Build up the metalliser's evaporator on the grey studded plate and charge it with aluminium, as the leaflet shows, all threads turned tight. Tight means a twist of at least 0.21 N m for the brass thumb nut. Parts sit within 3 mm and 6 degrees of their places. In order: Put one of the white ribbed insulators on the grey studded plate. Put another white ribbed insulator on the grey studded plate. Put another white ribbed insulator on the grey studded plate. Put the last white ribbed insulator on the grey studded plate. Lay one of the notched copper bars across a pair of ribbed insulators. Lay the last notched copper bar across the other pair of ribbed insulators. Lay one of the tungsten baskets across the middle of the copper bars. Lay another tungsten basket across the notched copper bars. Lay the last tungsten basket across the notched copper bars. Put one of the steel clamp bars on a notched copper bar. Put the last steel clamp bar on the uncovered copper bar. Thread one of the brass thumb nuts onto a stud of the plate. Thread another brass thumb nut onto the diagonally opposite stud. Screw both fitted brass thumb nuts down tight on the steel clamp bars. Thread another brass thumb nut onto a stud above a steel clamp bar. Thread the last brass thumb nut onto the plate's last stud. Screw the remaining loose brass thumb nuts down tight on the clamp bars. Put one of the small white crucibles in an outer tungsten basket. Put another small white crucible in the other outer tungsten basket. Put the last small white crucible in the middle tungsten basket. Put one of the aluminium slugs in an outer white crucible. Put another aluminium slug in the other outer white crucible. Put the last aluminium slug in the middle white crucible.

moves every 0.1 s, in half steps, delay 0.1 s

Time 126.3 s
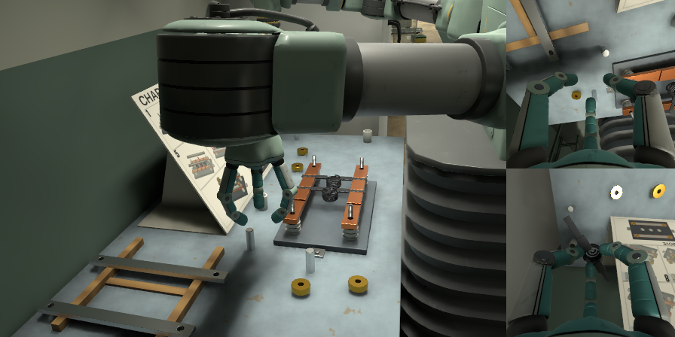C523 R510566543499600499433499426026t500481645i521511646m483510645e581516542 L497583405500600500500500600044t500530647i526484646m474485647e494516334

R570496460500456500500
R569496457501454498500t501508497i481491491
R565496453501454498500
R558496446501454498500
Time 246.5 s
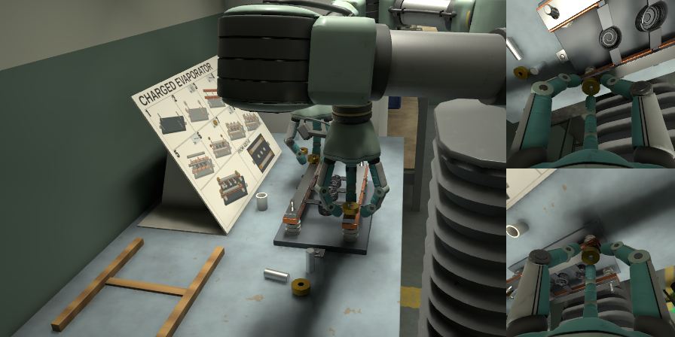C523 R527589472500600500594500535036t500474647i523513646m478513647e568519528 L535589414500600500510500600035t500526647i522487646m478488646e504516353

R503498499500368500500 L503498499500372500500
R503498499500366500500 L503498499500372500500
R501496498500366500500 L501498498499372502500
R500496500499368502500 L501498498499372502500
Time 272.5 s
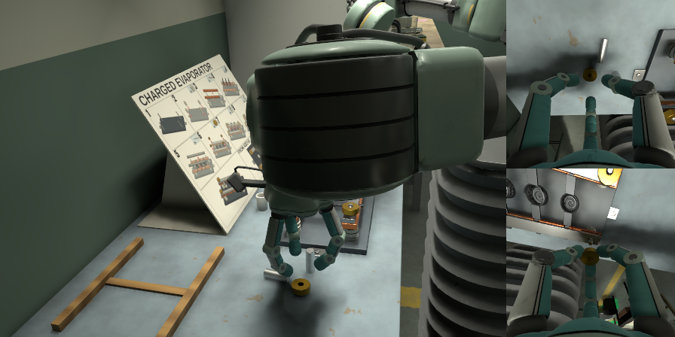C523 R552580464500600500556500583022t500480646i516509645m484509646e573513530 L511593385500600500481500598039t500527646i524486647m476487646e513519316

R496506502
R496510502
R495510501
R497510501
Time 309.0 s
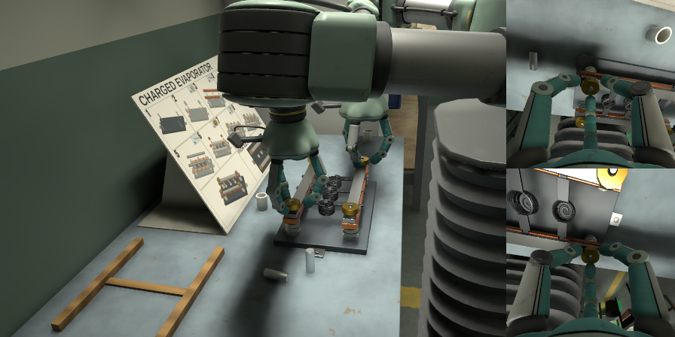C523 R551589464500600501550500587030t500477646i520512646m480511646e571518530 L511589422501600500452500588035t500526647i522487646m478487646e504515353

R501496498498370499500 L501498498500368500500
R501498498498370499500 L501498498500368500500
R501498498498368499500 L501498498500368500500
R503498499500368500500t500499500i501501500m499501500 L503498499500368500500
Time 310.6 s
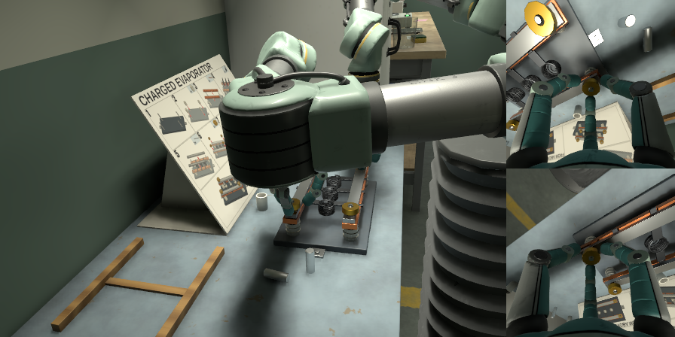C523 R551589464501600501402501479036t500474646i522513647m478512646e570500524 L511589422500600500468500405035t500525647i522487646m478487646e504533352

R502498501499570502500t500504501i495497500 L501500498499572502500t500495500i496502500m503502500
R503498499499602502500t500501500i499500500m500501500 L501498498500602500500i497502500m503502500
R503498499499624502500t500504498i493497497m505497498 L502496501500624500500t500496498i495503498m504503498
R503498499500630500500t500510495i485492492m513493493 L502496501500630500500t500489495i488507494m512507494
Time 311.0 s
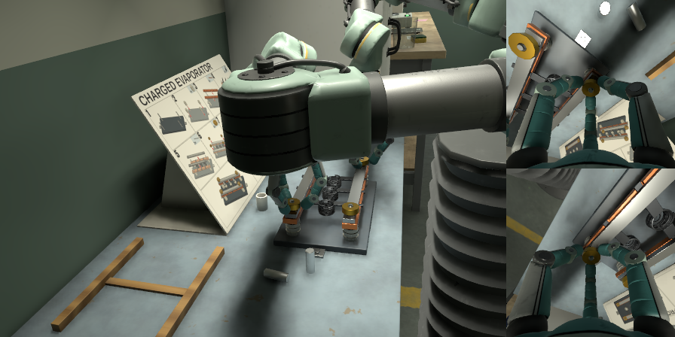C523 R551589464499600500403500524028t500478647i519510647m481511646e571503526 L511589422500600500429500429027t500521647i518489647m481489646e504530352

R503498499500632500500t500516492i478488487m520488488 L503498499500634500500t500484492i482511489m518510490
R503498499500632500500t500516492i476489486m520488488 L503496499500634500500t500486493i485510491m516508492
R503498499500632500500 L503496499500634500500i485511491m516507492
R502496501500632500500 L504496500500632500500t500486493i485512490m518507491
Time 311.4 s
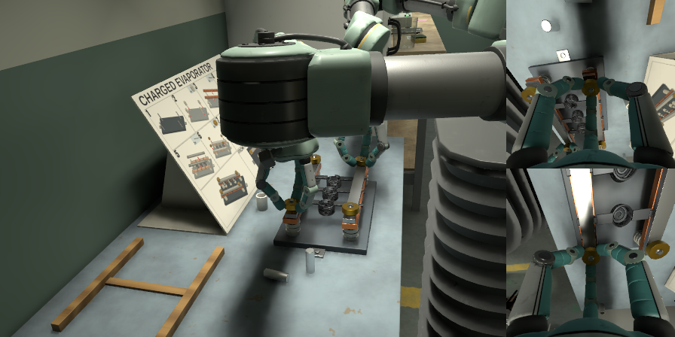C523 R551589464500600500450500587023t500481645i519507646m484510645e571509528 L511590422500600500400500503022t500519646i515489645m482491645e504524352

R502496501500632500500i476492487 L504496500500632500500t500485493i484513490m519507490
R502496501499632502500 L504496500500634500500
R503496499499632502500 L504496500500634500500i485515490m520506490
R503498499500482500500 L503498499500482500500i487516490m521505490
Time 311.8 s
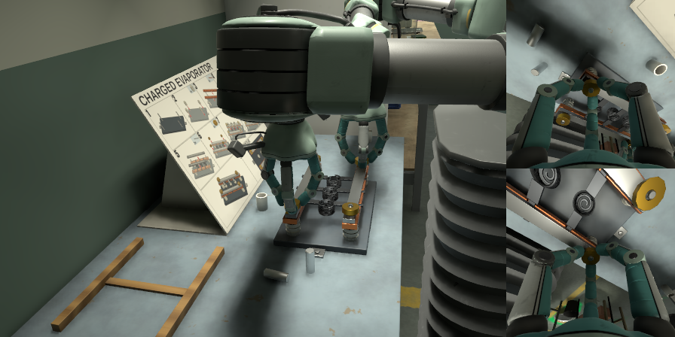C523 R551589464500600500528500596023t500481645i518507645m484510645e571516530 L511590422500600500433500574023t500519646i513487645m481494645e504518353

Lt500484492i488519489m522501490
Li489522489m521499491
hold
Li483517489m517504492
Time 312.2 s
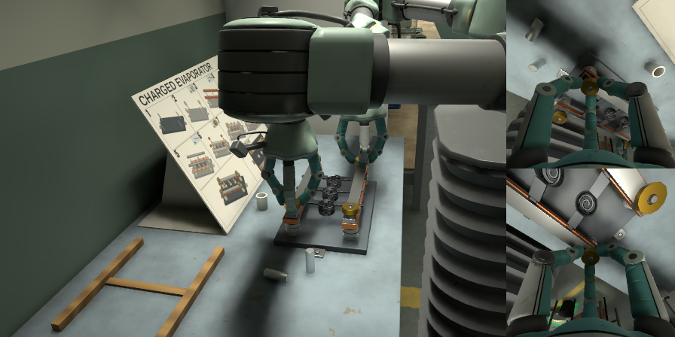C523 R550589464500600500512500599023t500481645i517508645m482508645e571515530 L511590423500600500421500562022t500519646i518489646m485491644e504518353

Li481518487m517505491
R504498500501510498500 L499498495500510500500t500483491i480519485m518506490
R504498500501522498500 L499498495500522500500
R504498500500530500500 L499498495500532500500i480519486
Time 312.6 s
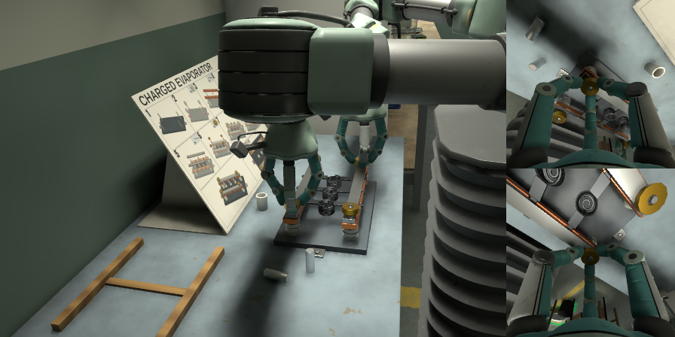C523 R550589465500600500515500599023t500480645i517508645m482508645e571515530 L511590423500600500423500563022t500519646i518489646m485492644e504518353

R504498500500532500500 L499496495499534502500i481519486m519504490
R504498500500532500500 L499496495499536502500
R503498499501534498500i477493487 L500498496500534500500i482522485m521502490
R503498499500534500500 L499498497500536500500
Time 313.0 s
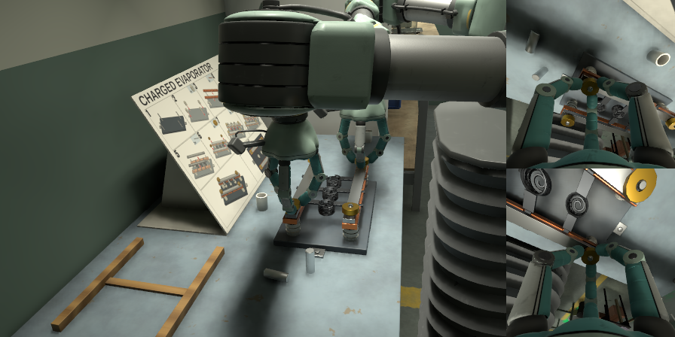C523 R551589465500600499534501594023t500480645i518507645m484510645e571517530 L511590422500600500437500578022t500519646i516487645m483494644e504517354

R503498499502532501500 L499496497500534500500i484524486m522500490
R503498499502526501500 L499496497500528500500
R503498499501518498500 L499496497500522500500t500483491i486525486m522498490
R503498499501514498500i476495487m518486488 L499496497500516500500
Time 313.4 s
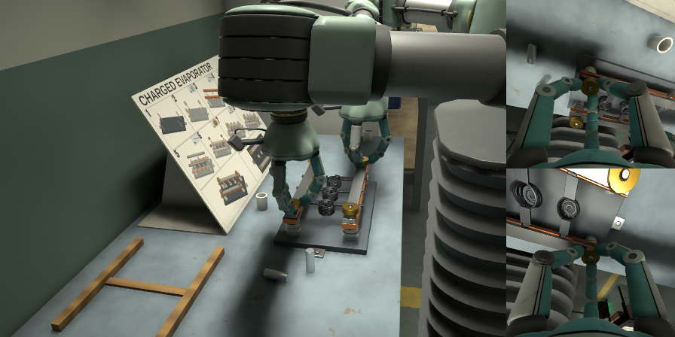C523 R551589464500600500551500586022t500481645i518507645m484511645e571518530 L511590422500600500451500587022t500519646i515486645m483494644e504516354

R501498498500496500500 L501498498500496500500
Lt500482491i486527486m522497491
hold
hold
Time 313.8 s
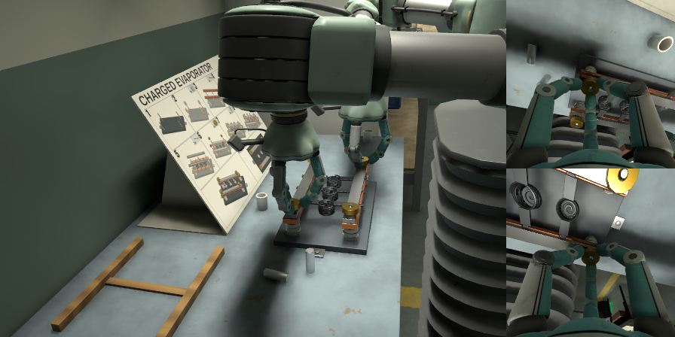C523 R550589464500600500550500587022t500481645i517508645m484510645e571519530 L511590422500600500450500587022t500519646i516487645m487488644e504516354

Lt500482491i486527486m515505492
R503498499500514500500 Lt500488494i489518491m510504495
R503498499500552500500 L500496500t500497499i498505499m502501499
R503498499500592500500 Lt500501500i501500500m499499500
R503498499500618500500m517485488 L502494501t500502500i502499500m498498500
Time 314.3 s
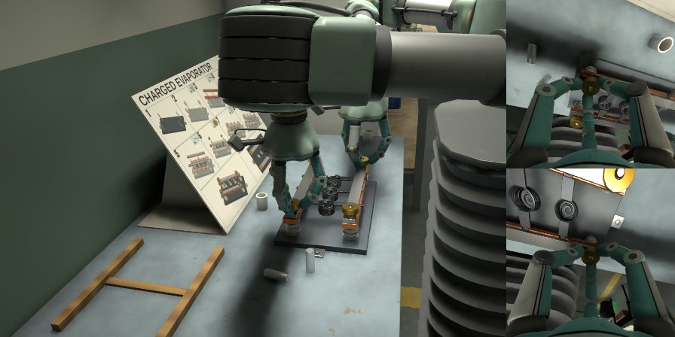C523 R551589464500600500558500581022t500481645i517508645m484510645e571519530 L511590422500600500450500587023t500520646i516487645m487487644e504516354

R503498499500626500500 L503488499t500503500i504499500m498498500
R503498499500628500500 L503476499
R503498499500620500500i475497488m515482488 L502466497
R504498498500482500500i475499488m514479488 L503502499t500502500i501501500m498500500
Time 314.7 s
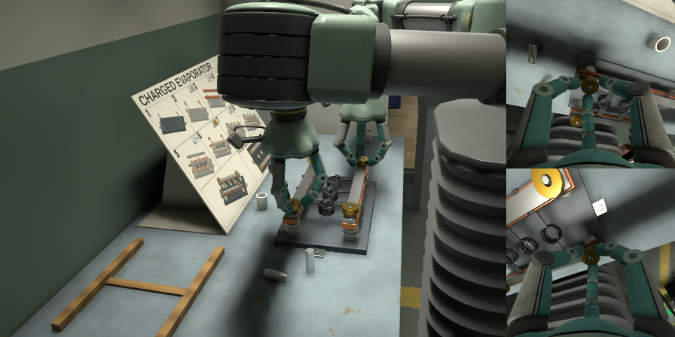C523 R550590464500600500598500522022t500481645i518505645m486514645e572526531 L511588422500600500451500587030t500523646i519485646m485485645e504515354

R503496495i476504490m512475488 Lt500502500i502501500m495501501
L504518498i503501501m495501502
Lt500502501m495501502
Li502501501
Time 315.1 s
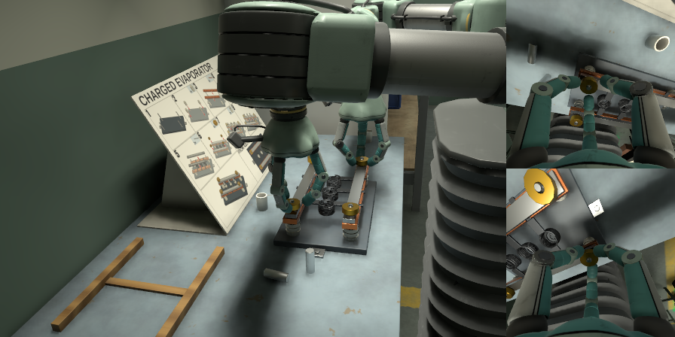C523 R550590465500600500596500527022t500481645i515505644m483512645e572525531 L511589423500600500451500587033t500525646i521486646m481486646e504515354

R502496497500500500500 Lt500501500
Ri480501491m516477486
Lm499500500
hold
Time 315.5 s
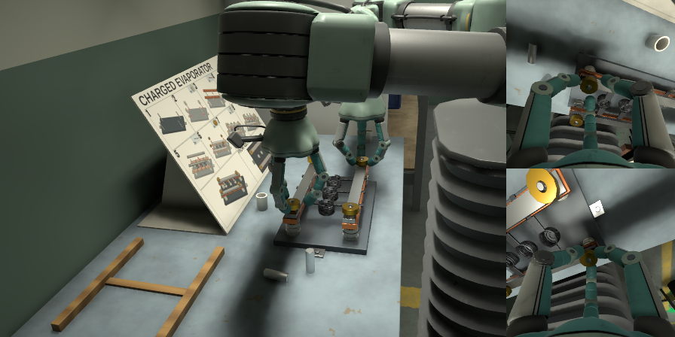C523 R550589466500600500596500528022t500481645i513507644m482512645e572525531 L511588423500600500451500587036t500526646i523487647m478486647e504515354

R501498498500500500500
hold
Rt500516492i483501492m517476486
hold
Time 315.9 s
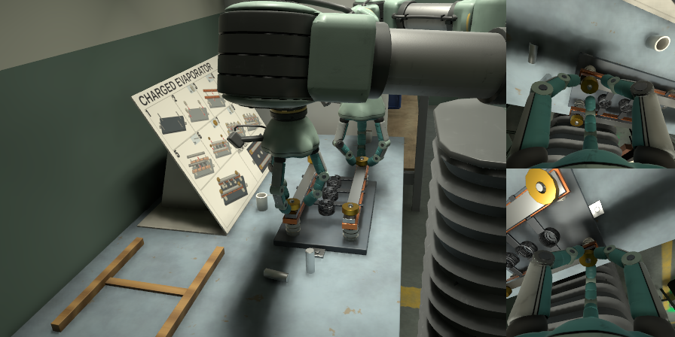C523 R550590466500600500596500528022t500480645i513507644m481512646e573525532 L511588422500600500451500587037t500526646i523487647m477486647e504515354

R501498498
hold
Ri484501493m518476485
hold
Ri485502494
R502498497502494501500t500509496i493499497m511486493
R503496490502478501500t500501500i499500500m501498500
R503496488502464501500t500499500i501501500m499500500
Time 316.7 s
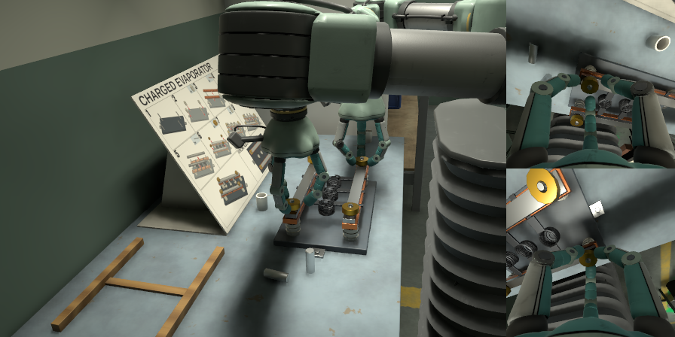C523 R550589466500600500595500531022t500480645i513507644m481512646e573525532 L511588422500600500451500587037t500526646i523487647m477486647e504515354

R503496490500458500500t500498500i501502500m498501500
R502498492500464500500t500498499i500501499m498501500
R503496495499478502500m498501500
Rm500499500
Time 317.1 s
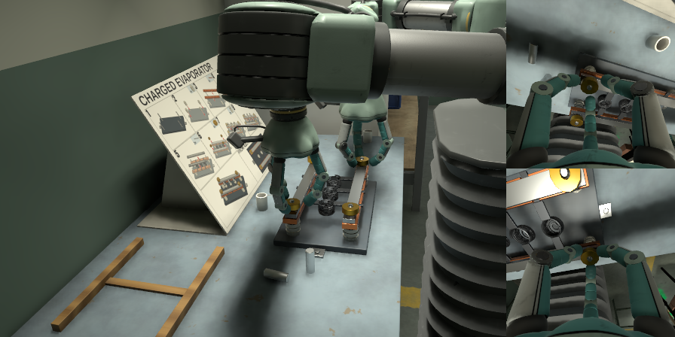C523 R550589465500600500586500551028t500477645i517510645m479513646e572523531 L511589422500600500451500587037t500526646i523487647m477486647e504515354

Rt500501500m501500500
Rt500501500
Ri497498498
Ri496498498
hold
R502498497i496498498
hold
Ri495497497
hold
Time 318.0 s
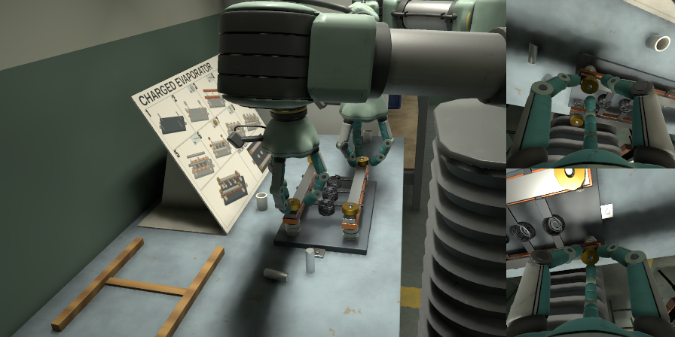C523 R551589465499600500585501553028t500478645i517510644m480513646e572523531 L511588423500600500451500587037t500526646i523487647m477486647e504515354

hold
R503498495501510498500t500501502i503502502m502498501
R503496495501522498500i504502502
R503496495501532498500t500502501m503497500
R501498498500534500500t500505500m504497500
R501498498500534500500t500501500m504497500
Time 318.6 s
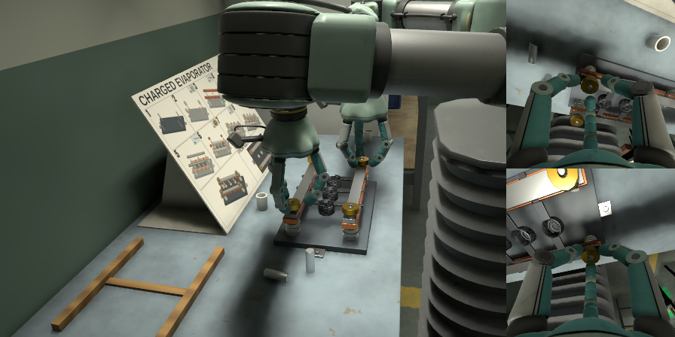C523 R551589464500600500590500544028t500478647i520511646m481511647e571524530 L511588422500600500451500587037t500526646i523487647m477486647e504515354

R502498501500534500500t500504498i496498498m504498498
R503498499502534501500t500511495i486493494m513492493
R502498501502534501500t500517491i479488489m519488487
R502498501500534500500t500519490i479488488m521486486
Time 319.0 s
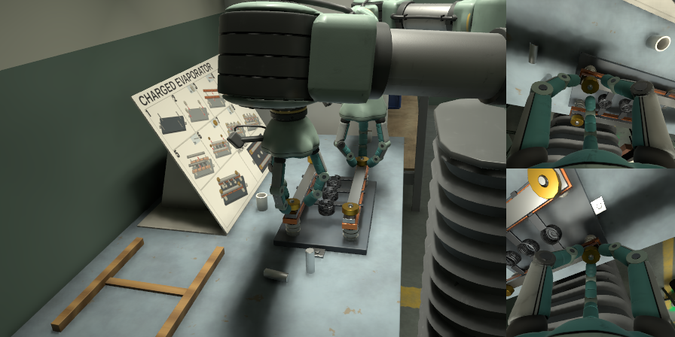C523 R551589464500600500597500524025t500480647i519511646m484510646e571526531 L511588422500600500451500587037t500526646i523487647m477486647e504515354

R502498501500534500500t500519490i478488488
R502496501500536500500i478489488
R503496499500536500500i478490488m519484487
R503496499500534500500i478491488
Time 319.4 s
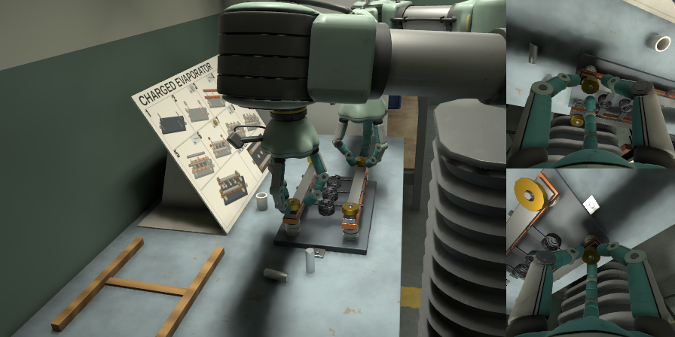C523 R551589464500600500600500503022t500481646i519508645m486511645e571527531 L511588422500600500451500587037t500526646i523487647m477486647e504515354

R503496499500534500500i477493488m517482487
R504496500502534501500
R504496500500534500500i476495489m516480487
R504496500500528500500m515479487
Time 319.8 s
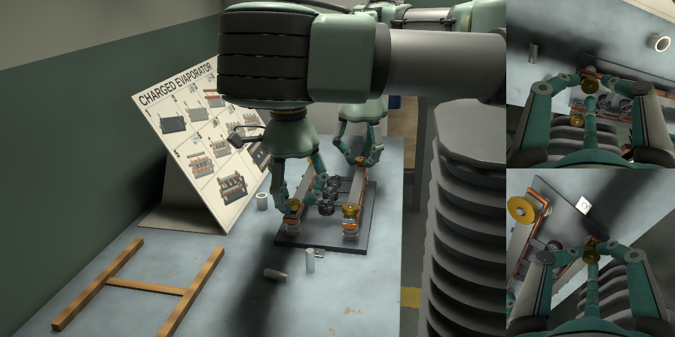C523 R550589464500600500598500483022t500481646i520506645m488513645e571529531 L511589422500600500451500587037t500526646i523487647m477486647e504515354

R504496500501520498500t500518491i475498489m514477487
R504496500501514498500
R503498499500500500500i474499488m513476486
hold
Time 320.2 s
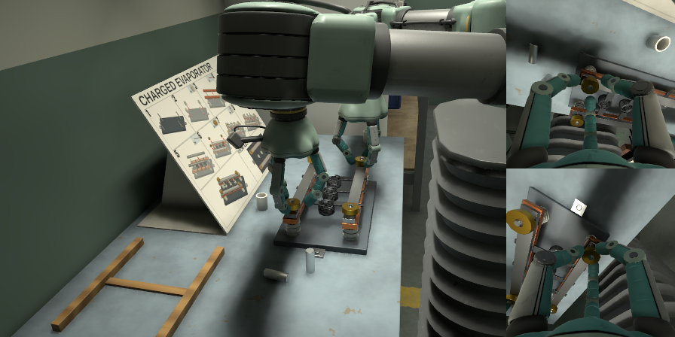C523 R550589464500600500595500470022t500481646i520505645m488513645e571530530 L511589422500600500451500587037t500526646i523487647m477486647e504515354

Ri474500488m513475486
hold
Ri474501488m513475486
Rt501517492i476498489m515479487
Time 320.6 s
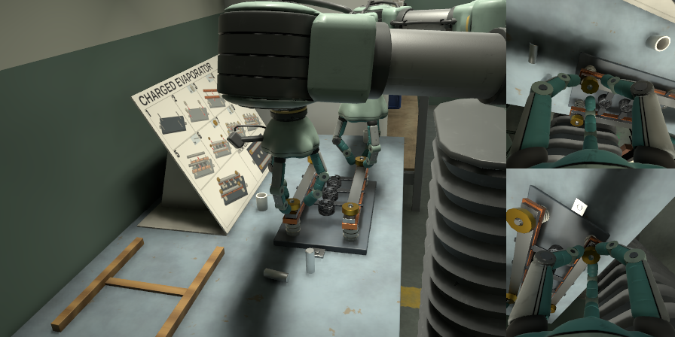C523 R550589464500600500596500472022t500481646i520506645m487512645e571530531 L511588422500600500451500587037t500526646i523487647m477486647e504515354

R503496499t500508497i489500497m507492496
Rt500499500i500499500m500501500
R503494499t500498500i502501500m499501500
R503492499t500497500i502502500m497501500
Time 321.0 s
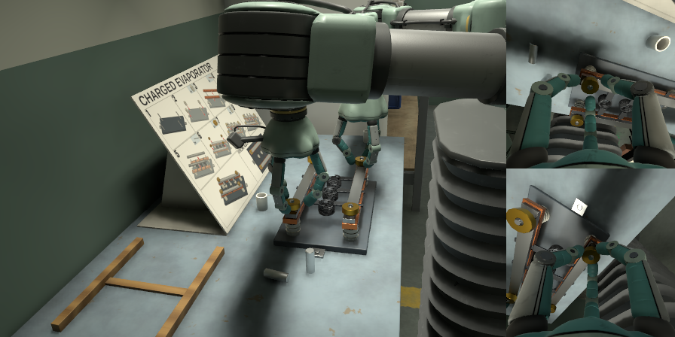C523 R550589464500600500596500472024t500480646i520506646m486513646e571530531 L511588422500600500451500587037t500526646i523487647m477486647e504515354

R503482499t500497500i503503500m497501500
R501466498
R501444498i501500500
R501426498t500498500i499502500m496500500
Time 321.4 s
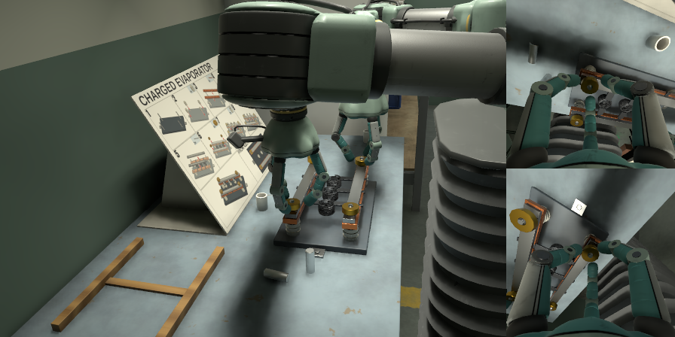C523 R551587464500600500596500471031t500476647i523508646m483514646e572529531 L511588422500600500451500587037t500526646i523487647m477486647e504515354

R506414506500510500500i499503501m495500501
R513410517500526500500i499504501
R526424539500538500500t500499500i500503501m497500501
R539446560500544500500i500502500
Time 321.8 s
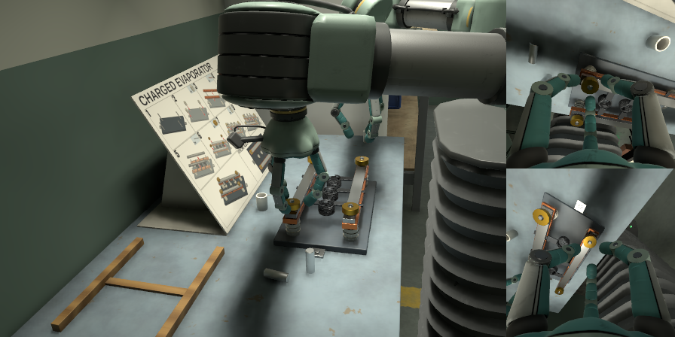C523 R551573465500600500594500466035t500474647i523511646m479514647e573520532 L511589422500600500451500587037t500526646i523487647m477486647e504515354

R549470575500546500500m499499500
R553486583500546500500
R554496585501546498500
R552498584501546498500
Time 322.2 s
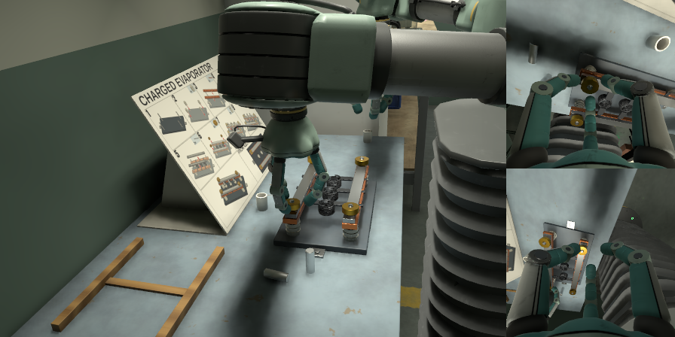C523 R558566477499600500581500441036t500474647i523513646m478513647e588517540 L511588422500600500451500587037t500526646i523487647m477486647e504515354

R550498585501546498500
R544498586500546500500
R538498590500546500500
R529498593501546498500
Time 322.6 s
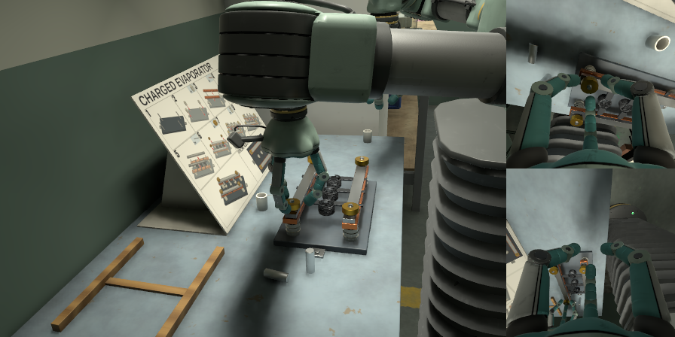C523 R568566495500600499559499419036t500474647i523513646m478513647e615520549 L511588422500600500451500587037t500526646i523487647m477486647e504515354

R519496595503546499500
R510498597503546499500
R506498596502546501500
R505498598500546500500
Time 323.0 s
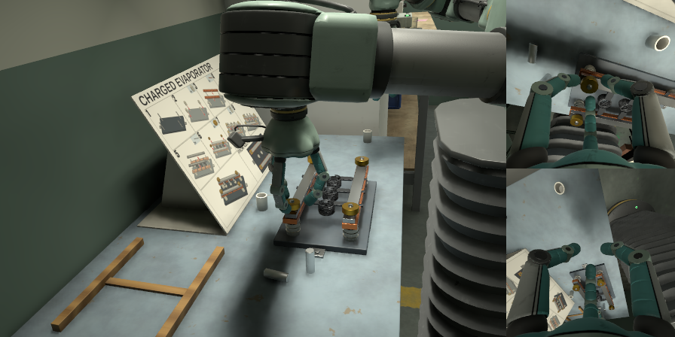C523 R571566510500600499537499407036t500474647i523513646m478513647e627522550 L511588423500600500451500587037t500526646i523487647m477486647e504515354

R504500595502546501500
R504508595503544499500
R503532581503540499500
R503560567501536498500
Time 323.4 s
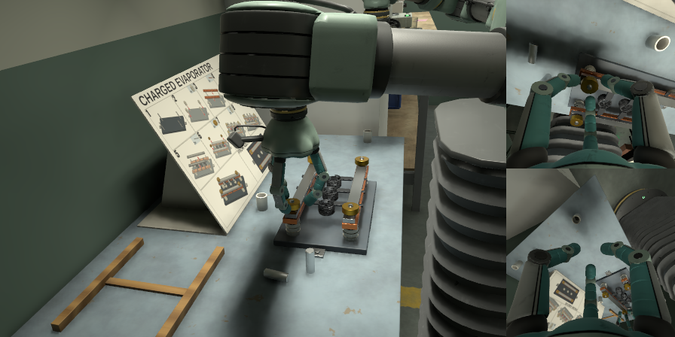C523 R572567528500600499509499400036t500474647i523513646m478513647e637523550 L511588423500600500451500587037t500526646i523487647m477486647e504515354

R502584540502524501500
R502594520502512501500
R503588502
R502574497
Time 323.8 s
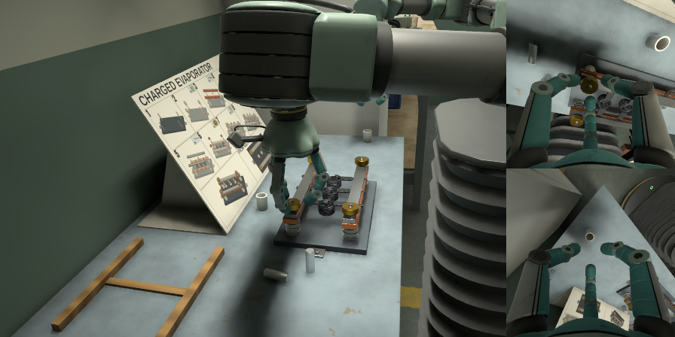C523 R572582538500600500492500400036t500474647i523513646m478513647e641527549 L511588423500600500451500587037t500526646i523487647m477486647e504515354

R502554497
R502536497
R501520498
hold
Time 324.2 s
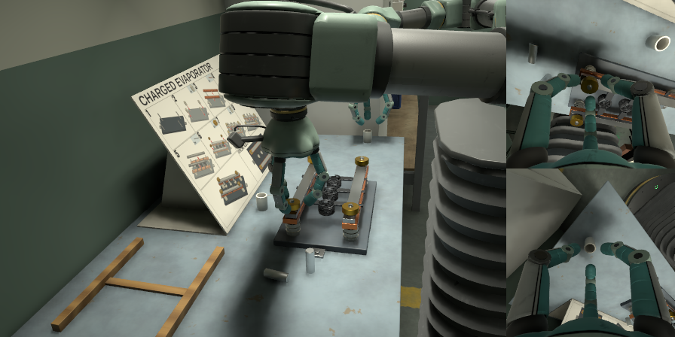C523 R572592538500600500492500400036t500474647i523513646m478513647e641528549 L511588422500600500451500587037t500526646i523487647m477486647e504515354

hold
hold
hold
R499512497t500501500i499500500
R498526496
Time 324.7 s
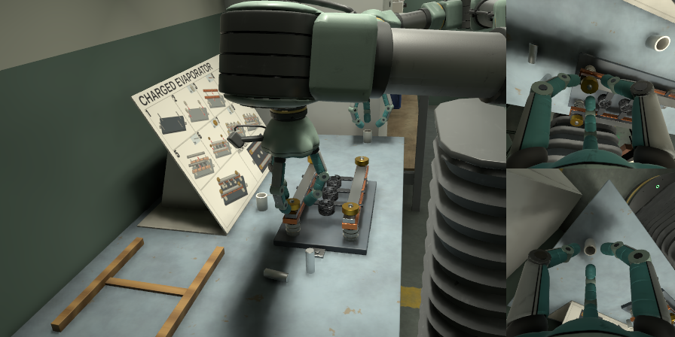C523 R572593538500600500492500400036t500474647i523513646m478513647e641529549 L511588423500600500451500587037t500526646i523487647m477486647e504515354

R498534496
R498526496
R499514497
hold
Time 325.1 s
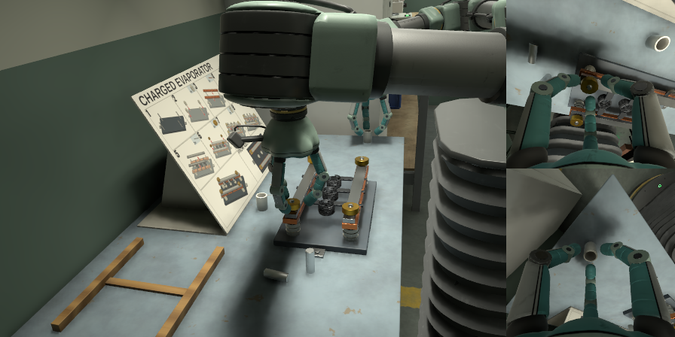C523 R571599538500600500492500400035t500475646i522513646m478513647e640530549 L511588423500600500451500587037t500526646i523487647m477486647e504515354

hold
hold
Rt500504500i497498500m504498500
Rt500505500i496498500m505497500
Rt500505500i496498500
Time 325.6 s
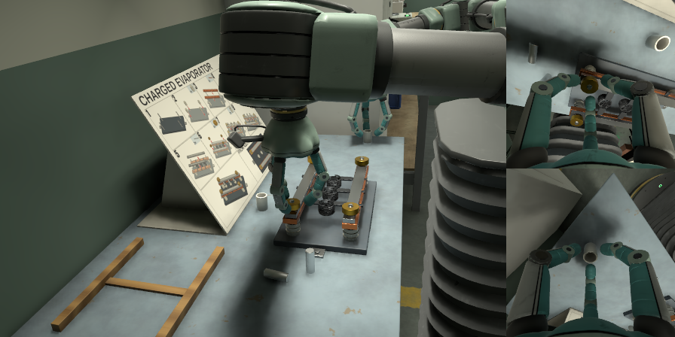C523 R571599538500600500492500400032t500476647i521512646m479512647e640530549 L511588423500600500451500587037t500526646i523487647m477486647e504515354

Rt500505500i496498500m505497500
Rt500504500i496498500m504498500
Rt500501500i499500500m502499499
Rt500505498i493496497m508495496
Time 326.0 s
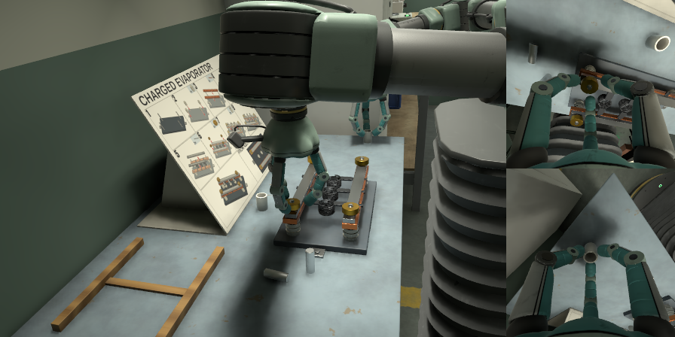C523 R571599538500600500492500400022t500482647i517510646m484510647e640530549 L511588423500600500451500587037t500526646i523487647m477486647e504515354

Rt500509496i488493494m513492493
Rt500507497i491495496m509495496
Rt500508496i490495495m510494495
Rt500509495i489494494m511494494
